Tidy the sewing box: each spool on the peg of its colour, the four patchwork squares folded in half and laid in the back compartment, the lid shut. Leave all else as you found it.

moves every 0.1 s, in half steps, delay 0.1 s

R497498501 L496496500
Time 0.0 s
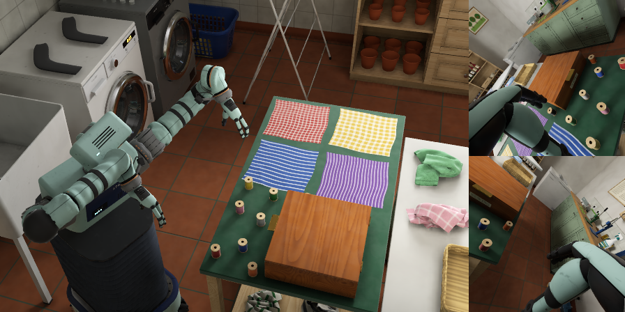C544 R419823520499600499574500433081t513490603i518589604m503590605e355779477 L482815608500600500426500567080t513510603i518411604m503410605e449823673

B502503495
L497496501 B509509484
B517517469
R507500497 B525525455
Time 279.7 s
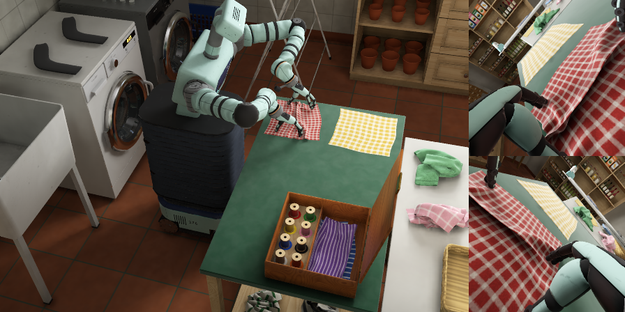C544 R537888685501600500597499475081t514486602i517585605m503589604e492812626 L554888729502600499405502530080t514519599i518414605m503410605e552834808

R493502503m500499501 L501500498
R493502503t500517503i500491502m500494501 Lt498498501
R495504501t501525503i500485502m500491501 L503500499t498497501
Rt501524503 L503502499
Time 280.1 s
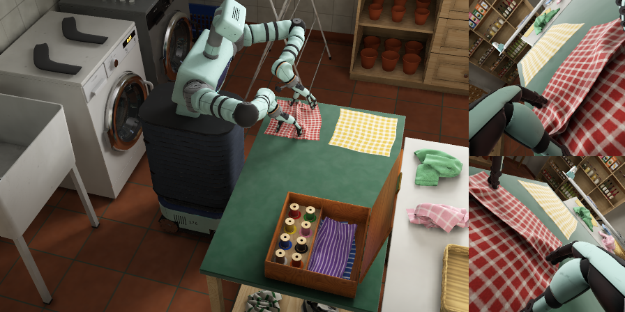C544 R536888685501600500597499475081t512492604i517583606m503588605e492812626 L555888729502600499405502530080t514513603i518412605m503411605e552834808

R501504498t501519502i500491501 L504502498t498497501
R503502499t501511501i500497500m500498500
Rt501505500i500501499m500501500 L505502499t499497501m501498501
R501502498t501501500i500503499m500502500 L505500499t499496501
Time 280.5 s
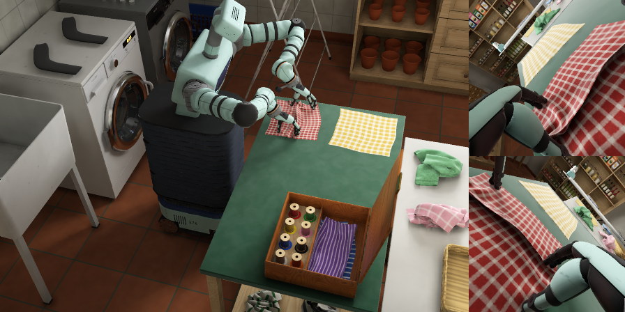C544 R535887685501600500597499475061t512503606i517573607m503580606e492812626 L555888729502600499404503530080t512512603i518412605m503412605e552835808

Rt501500499i500504499 Lm501496500
Rt500499499 L504502498t500497501m501494500
Ri500503500
Ri500501500m500501500 L502500501t501498501m501493500
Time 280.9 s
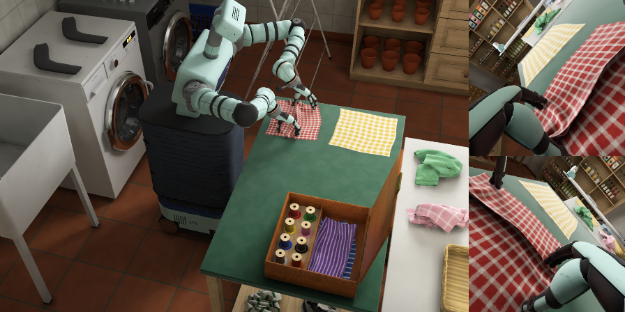C544 R535887685501600500597499475064t512501605i517576606m503580606e492812626 L556888728503600499404503530080t512510603i518412605m503414606e552835808

Lm501493499
hold
hold
Lt501498501m500501500
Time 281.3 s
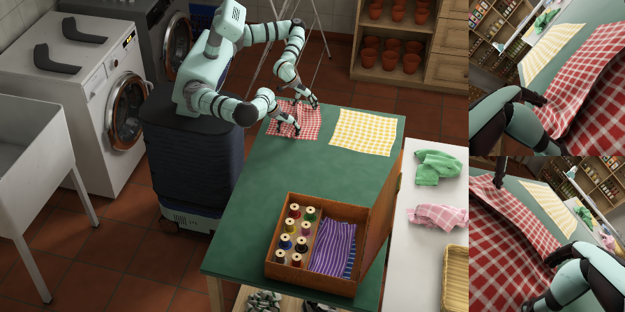C544 R536887685501600500597499475066t512501605i517577606m504580605e492812626 L557888728502600499405502530080t512510603i518412605m504407605e552835808

Rt501500500 L498500499m499503500
Lm499504500
hold
Lm500503500
Lt502497501
R500498500498504499500t500509501i500495500m500498500 L499496502t501494502i500506501m500507501
R501496498498508499500t501523500i500485500m500493500 L497492501t501489502i500512501m500512501
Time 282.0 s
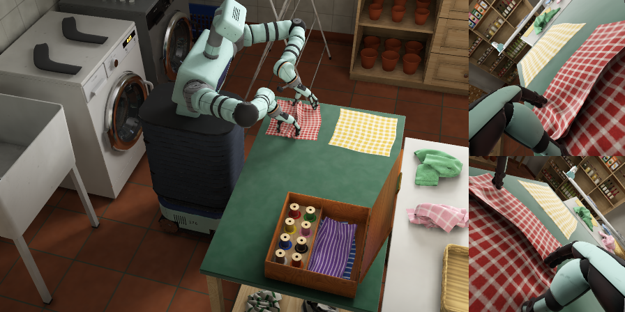C544 R536887685501600500597499475066t513500605i517577606m504580605e492812626 L557888728502600499405502530080t512511603i518412605m504410605e552835808

R503494499500508500500t502537495i500477498m500488499 L497488501t500488501m500513500
R503494499t503538491i500477496m500487498 L497486501t500488500m500511500
R503494499t503535484i500474491m500479496 L497486501t500491500i500506499m500511500
R503496499t502522488i499480492m500481496 L497486501t500490500i500509500m500512500
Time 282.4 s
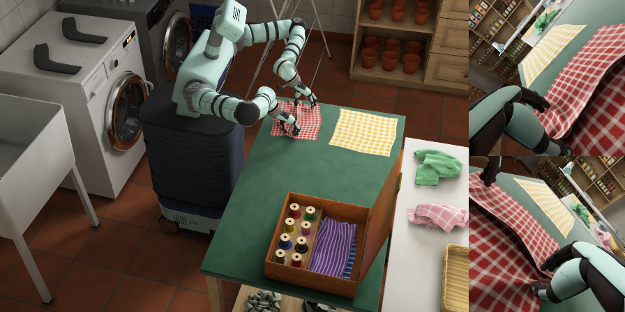C544 R536887685501600499596499471019t514531602i517556604m504569605e493811627 L557886728502600499405502530061t513498605i518424606m504424605e552833808

R504496498t500506497i499490497m500487498 L496488502t500489500i500510500m500511500
R505498499t498476508i500512504m500503503 Li500506500m500505500
R505498499 L495496501t500498500i500505500m500503500
R503498499 Lt500498500
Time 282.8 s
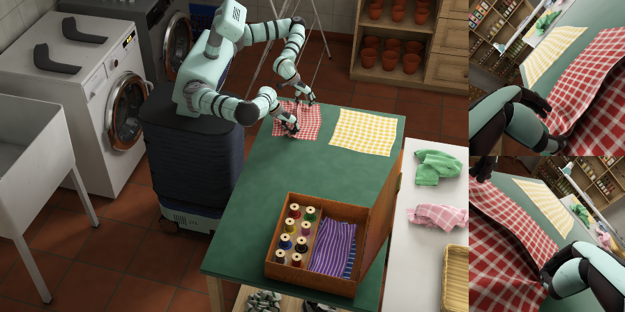C544 R538886684501600499596498471000t513541598i517548603m504553602e493811627 L556884729502600499405502530039t513487605i518434606m504436606e551832808

Ri501506501 Lt500491499i500508499m500505499
Lt500500499i500501500m500501500
Ri500501500 Lt500500499
Lt500503500
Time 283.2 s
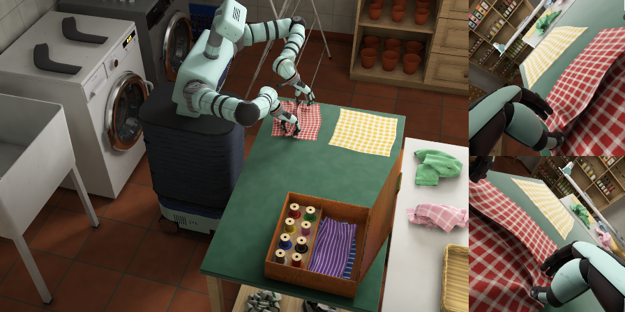C544 R538886684501600499596498471027t512520604i518559605m504559605e493811627 L556884729502600499405502530029t513481604i518440605m504439605e551832808

Li500499500
hold
R497496501 L497498501
R495492501 L495498501
R495488501 L491500504
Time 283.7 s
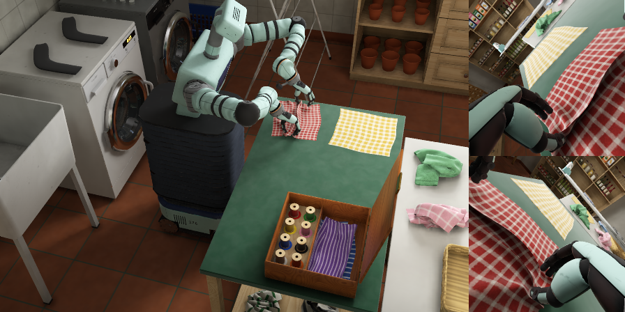C544 R538886684501600499596498471027t512519604i518559605m504559605e493811627 L556884729502600499405502530034t513484604i518437606m504438605e551832808

R496484502 L488502505
R498482503 L488502505
R500482504 L491502504
R506484506 L491504504
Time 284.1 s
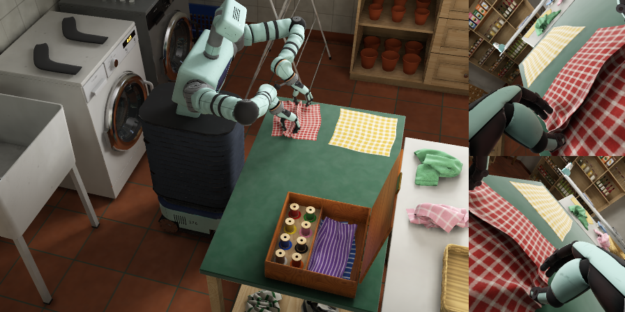C544 R538883685501600499596498471027t512519604i518559605m504559605e492810627 L554885729502600499405502530034t513484604i518437606m504438605e551832808

R513486505 L491504504
R515490506 L493502503
R515494506 L496502502
R511496504 L497500501
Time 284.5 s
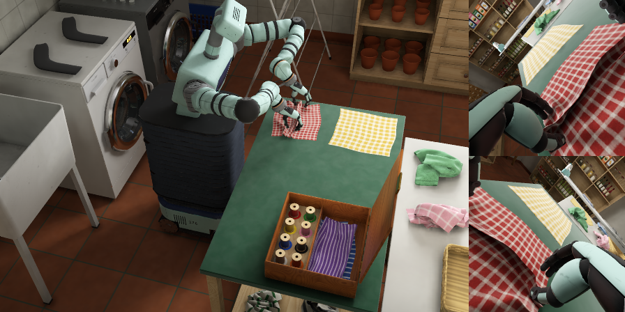C544 R541881686501600499596499471027t512519604i518559605m504559605e493809628 L553887730502600499405502530034t513484604i518437606m504438605e551833809

R506498501
R502500501 L498498499
hold
L497498501
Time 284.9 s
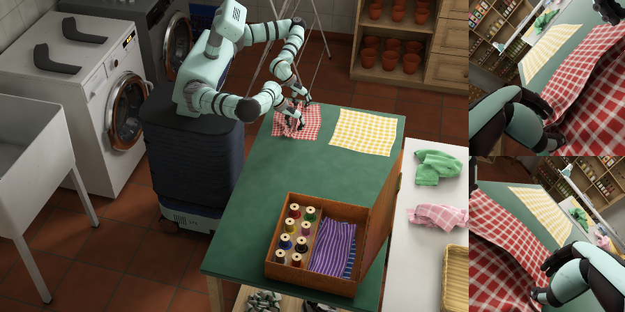C544 R542881686501600499596499471027t512519604i518559605m504559605e494809629 L553887730502600499405502530034t513484604i518437606m504438605e551833808

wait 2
R501498503502502501500t500504500i500496500m500496500
R502498504t501508498i500495499m500497499
R502500504t500501500i500499500m500498500
R501500503t500504500i500498500m500499500
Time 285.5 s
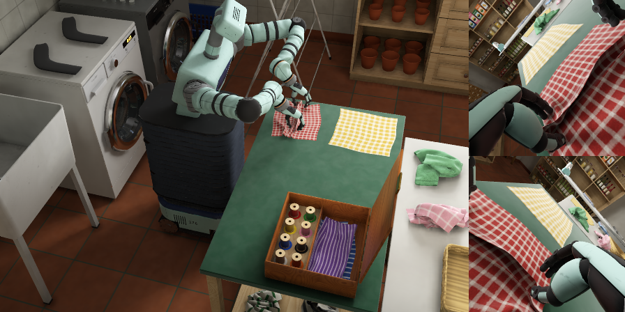C544 R543882687501600500595499470022t513522604i518557605m504557605e494809629 L553887730502600499405502530034t513484604i518437606m504438605e551833808

R501502503t501514496i500491498m500495499
R499504502t500500501i500499500m500499500
R497506501t501510497i500493498m500495499
R497508501t499492502i500504501m500502501
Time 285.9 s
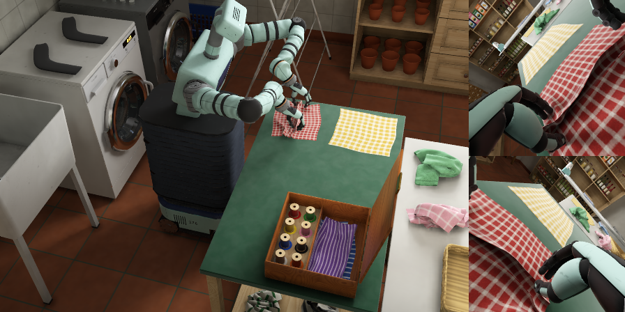C544 R543883687501600500595499470008t513531602i518551604m504554604e495810630 L553887730502600499405502530034t513484604i518437606m504438605e551833808

R497508501i500503501
R498508499
R498508499
R499506502
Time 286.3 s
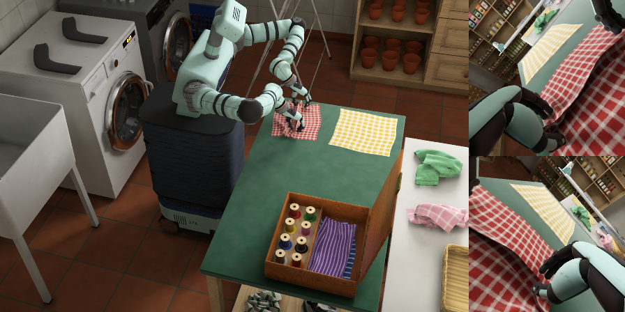C544 R543885687501600500595499470017t512525604i518554605m504555605e496811630 L553887730502600499405502530034t513484604i518437606m504438605e551833808

R499502502
hold
hold
R497498501t500502500i500498500m500497500 Lt500497500i500504500m500503500
R497500501t500504500i500496500m500495500 L500498500t500495500i500506500m500505500
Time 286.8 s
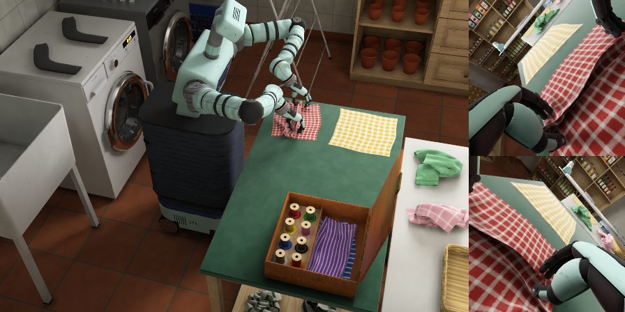C544 R544886687501600500595499470019t512524604i518555605m504555605e496812630 L553887730502600499405502530034t513484604i518437606m504438605e551833808

R497500501i500496500m500495500 Lt500495500i500506500m500505500
R498500499t500504500i500496500m500495500 L500496500t500496500i500506500m500506500
Rt500504500i500496500m500495500 Lt500496500i500506500m500505500
Ri500496500m500495500 Lt500496500i500506500m500506500
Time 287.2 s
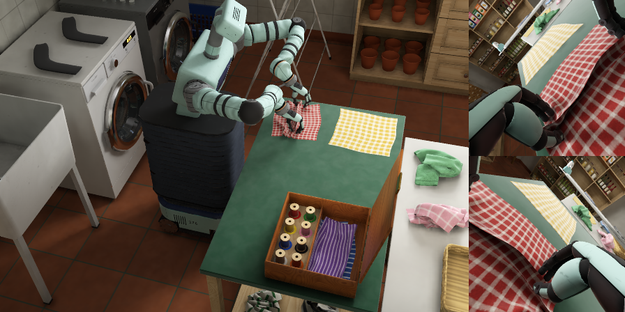C544 R543887687501600500595499470011t512527604i518551605m504550605e496813630 L553887730502600499405502530023t513480604i518444606m504443606e551833809

Rt500504500i500495500m500495500 Lt500496500i500507500m500506500
Rt500504500i500495500m500494500 Lt500496500i500507500m500506500
Rt500504500i500495500m500494500 Lt500496500i500507500m500506500
Rt500504500i500495499m500494499 Lt500496500i500507499m500506499
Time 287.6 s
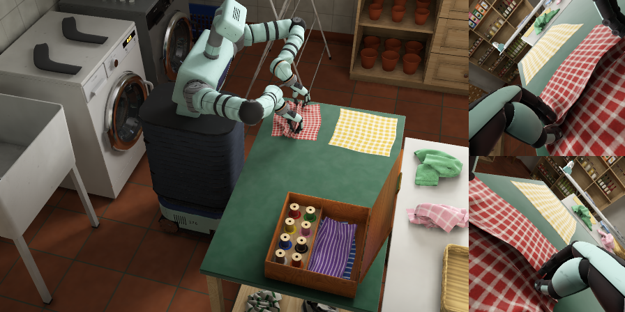C544 R543887687501600500595499470001t513532604i518546605m504544606e496813630 L553887730502600499405502530012t513475604i518451606m504450606e551833809

Rt500505500i500494499m500495499 Lt500495500i500507499m500506500
Lt500495500i500506498m500506500
Rt500502499i500494498 Lt500495500i500505499m500505500
Rt501511497i499494498m501495498 Lt500495500m500505500
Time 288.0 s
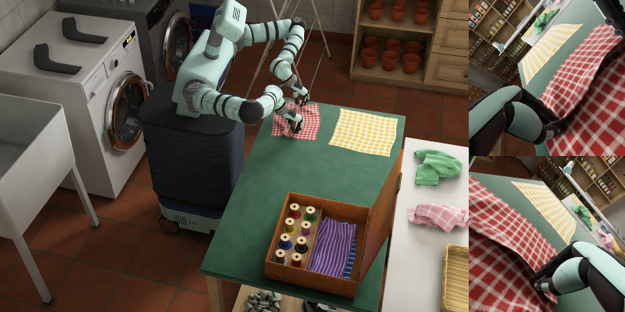C544 R543887687501600500595499470000t512531606i518544606m503541607e496812630 L553887730502600499405502530001t513471605i518459605m504457606e551833809

Rt502519493i498489496m501492496 Lt500493499
Rt503525490i498486494m501490495 Lt500494498i499502499m500503498
Lt501486495i499507497m500506496
Rt503525490 Lt502479492i498512495m501508495
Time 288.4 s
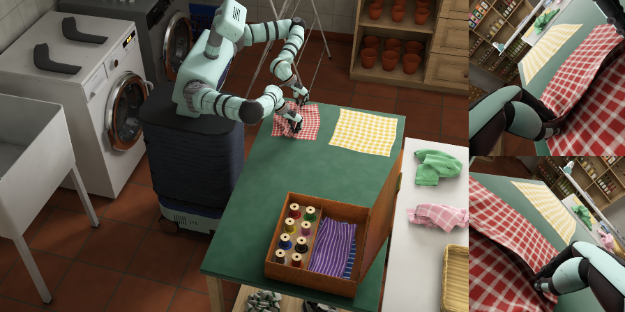C544 R543887687501600500595499470000t512531606i517542605m504541607e496812630 L553887730502600499405502530000t513470606i518458605m503459607e551833809

Lt502477491i498514494m501509495
hold
hold
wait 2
R497496501 L498494499501500503500
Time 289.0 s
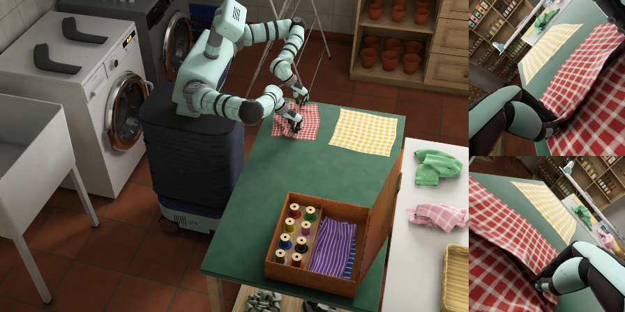C544 R543887687501600500595499470000t511531606i516542605m503540607e496812630 L553887730502600499405502530000t513470605i518459605m504459606e551833809

R497492501 L498490499502500504500
R497486501 L497486501
R497482501 L497482501
R497478501 L497478501
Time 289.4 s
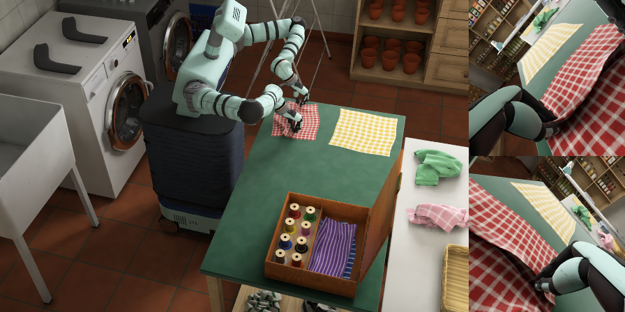C544 R543886687501600500595499470000t511531606i516542605m503540607e496812630 L553886730500600500405500530000t513469605i518459605m504459606e551832808

R496476502 L497474501
R495472501 L496470500
R493466500 L496466500
R493462500 L495464501
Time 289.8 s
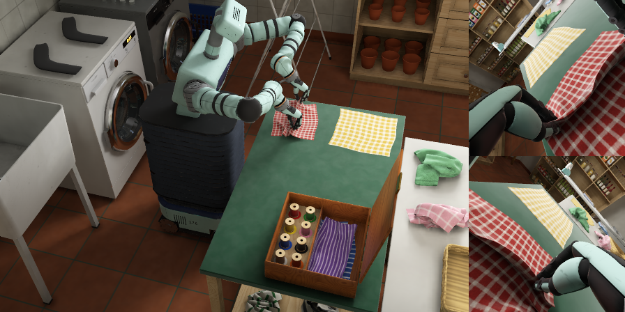C544 R543881687501600500595499470000t511531606i516542605m503540607e494809629 L553881730500600500405500530000t513469605i518459605m504459606e551828809

R490460501 L496460502
R487458502 L496456502
R486454503 L495454501
R486450503 L493450503
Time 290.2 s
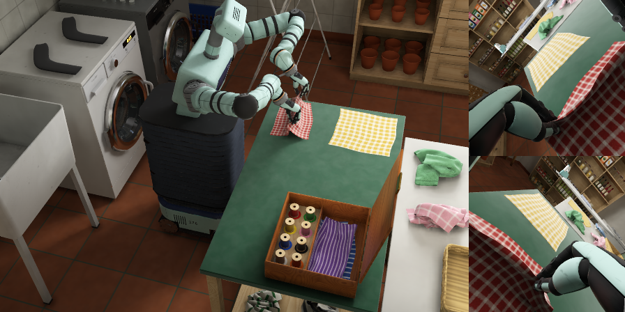C544 R541873687501600500595499470000t512531606i516542605m503540607e491804629 L552872730500600500405500530000t513469605i518459605m504459606e550822809

R487448502 L493448503
R489450503 L495448501
R492450502 L495448501
R495448501 L496450502
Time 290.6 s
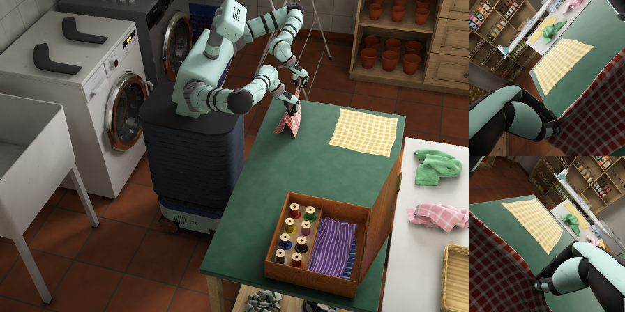C544 R539862688501600500595499470000t512531606i515542605m503540606e487798628 L551862731500600500405500530000t513469605i518459605m504459606e548815810

R496450500 L497452501
R497454501 L498454499
R497458501 L498456499
R498462499 L497462501
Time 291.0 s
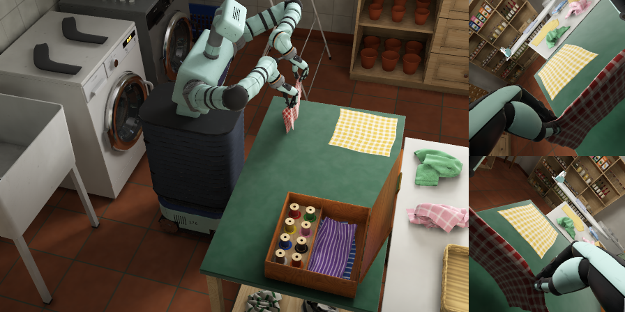C544 R538851688501600500595499470000t512531606i515542605m503540606e483794628 L551851731500600500405500530000t513469605i518459605m504459606e546808811

R500468500 L499468502
R499476502 L499474502
R497482501 L497482501
R497488501
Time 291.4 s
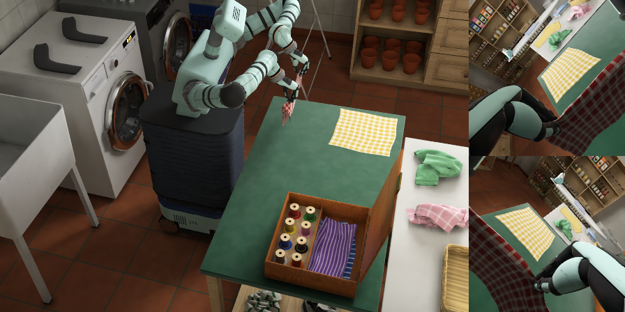C544 R538845688501600500595499470000t512531606i516542605m503540606e481791629 L551845731500600500405500530000t513469605i518459605m504459606e545804811

hold
L497496501
hold
hold
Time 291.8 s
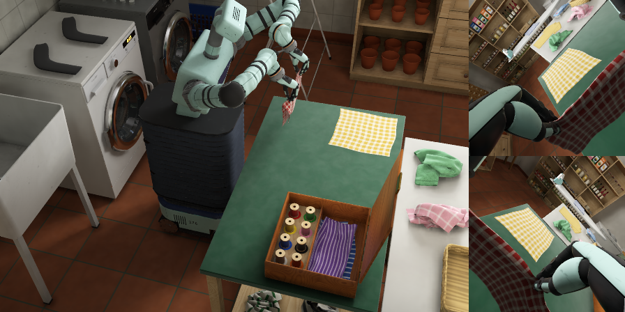C544 R538844688501600500595499470000t512531606i516542605m503540606e480791629 L551844731500600500405500530000t513469605i518459605m504459606e544804811

hold
hold
hold
hold
